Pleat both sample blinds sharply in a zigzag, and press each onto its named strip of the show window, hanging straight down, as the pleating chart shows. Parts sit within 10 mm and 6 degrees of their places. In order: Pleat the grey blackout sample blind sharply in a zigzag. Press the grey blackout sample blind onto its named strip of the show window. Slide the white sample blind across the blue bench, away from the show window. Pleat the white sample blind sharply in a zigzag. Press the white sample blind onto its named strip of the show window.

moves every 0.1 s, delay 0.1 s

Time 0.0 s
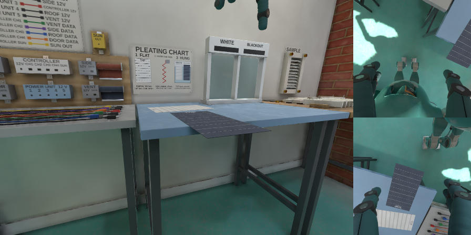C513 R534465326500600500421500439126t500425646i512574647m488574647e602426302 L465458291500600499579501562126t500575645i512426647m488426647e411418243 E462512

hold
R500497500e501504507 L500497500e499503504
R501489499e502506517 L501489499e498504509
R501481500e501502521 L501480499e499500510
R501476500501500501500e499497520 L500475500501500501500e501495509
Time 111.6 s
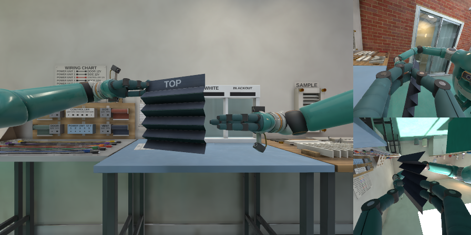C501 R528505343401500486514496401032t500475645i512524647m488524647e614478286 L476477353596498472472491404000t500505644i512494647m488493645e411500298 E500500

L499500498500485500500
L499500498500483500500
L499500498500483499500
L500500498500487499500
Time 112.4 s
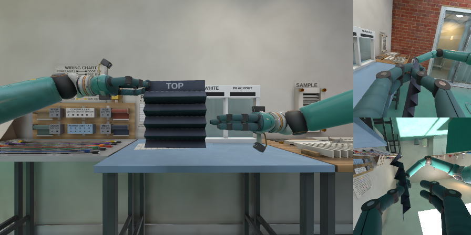C501 R528505343401500486514496401032t500475645i512524647m488524647e614478286 L476477353600497507507491401000t500505644i512494647m488493645e396511285 E500500

hold
hold
hold
R496501505503500500500t500505500i500495500m500494500
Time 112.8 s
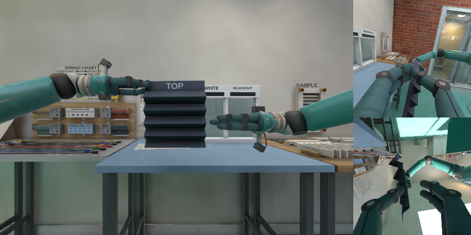C501 R528505343401500486514496401032t500475645i512524647m488524647e614478286 L476477353600498508507491401000t500505644i512494647m488493645e396511285 E500500

R492502510507500499500 Lt500471481i500528483
R490502514509500499500i500495500
R490502514509501499500t500505500i500495500m500494500
R489502508t500505500i500495500m500494500
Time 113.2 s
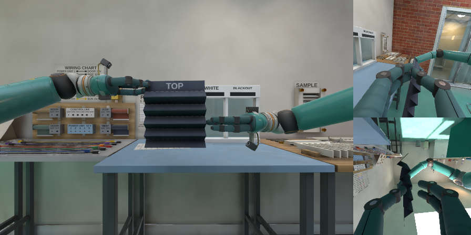C501 R524506348401502486514508401021t500480645i512519647m488518647e609480290 L476477353600498508507491401000t500505644i512494647m488493645e396511285 E500500

R488501503i500495500m500494500
R491500500500500500500t500505500i500495500m500494500
R494500500t500505500i500495500m500494500
R497500500i500495500m500494500
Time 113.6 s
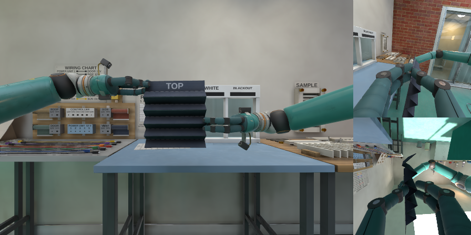C501 R520506348401503486514509401009t500486645i512513647m488511647e608480291 L476477353600498507507491401000t500505644i512494647m488493645e396511285 E500500

Rt500505500i500495500m500494500
Rt500505500i500495500m500495499
Ri500495500
Ri500497500
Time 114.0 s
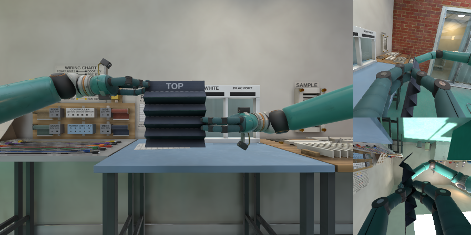C501 R520506348401503486514509401000t500492645i512508647m488505647e608480291 L476477353600498507507491401000t500505644i512494647m488493645e396511285 E500500

Rt500511495i500491496m500490496
Rt500519489i500485492m500483492 Lt500472482i500529482
Rt500514492i500489494m500487494
Rt500515491i500489494m500486493
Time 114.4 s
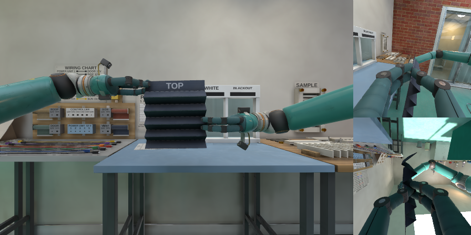C501 R520506348401503486514509401000t500496644i512503645m488502646e608480291 L476477353600498508507491401000t500505644i512495647m488493645e396511285 E500500

Rt500518489i500487493m500484491
Rt500520487i500486492m500482490 Lt500475485i500525485m500521488
Ri500485492 Lt500489495i500511495m500509496
Rt500521487m500481490 L499500500t500501500i500499500m500499500
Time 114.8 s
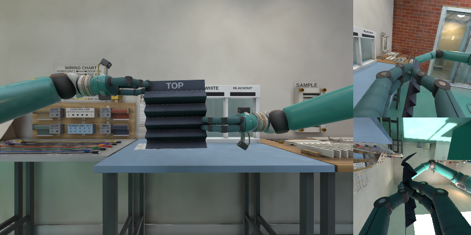C501 R520506348401503486514509401000t500496643i512503644m488502645e608480291 L476477353600498507507491401000t500506644i512494647m488493646e396511285 E500500

Ri500485492m500481489 Lt500502500i500498500m500498500
Ri500484492 Lt500503500i500497500m500497500
Rt500522486i500484491m500480488 Lt500503499i500497499m500497499
Lt500510500i500490500m500490500
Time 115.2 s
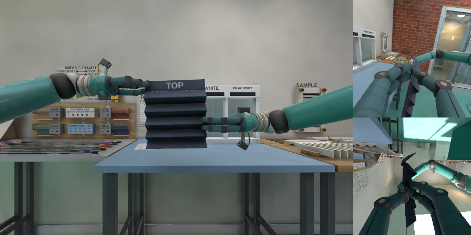C501 R520506348401503486514509401000t500496643i512502644m488501645e608480291 L476477353600498507507491401001t500509645i512491647m488489646e396511285 E500500

Rt500523485i500483491m500479488 Lm500492501
Ri500483490m500479487 Lt500508501m500495501
Rt500524484i500482490m500478487 Li500497500
hold
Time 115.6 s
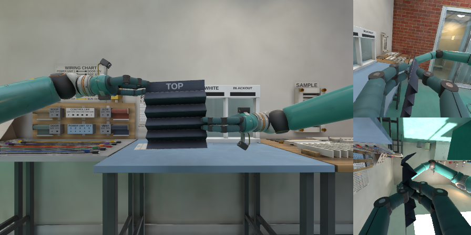C501 R520506348401503487514509401000t500496643i512502644m488501645e608480291 L476477353600498507507491401019t500518645i512483647m488482646e396511285 E500500

Rt500525483m500477486
hold
Rt500526482i500481489m500477485 L499500500
Rm500476485 L498500500
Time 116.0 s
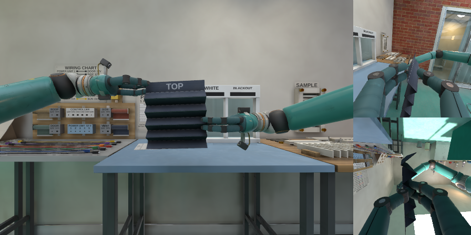C501 R520506348401503487514509401000t500497643i512502644m488501645e608480291 L476477353600498507507491401019t500518645i512483647m488482646e396511285 E500500

L493500500
L488500500
L482500500
L478500499
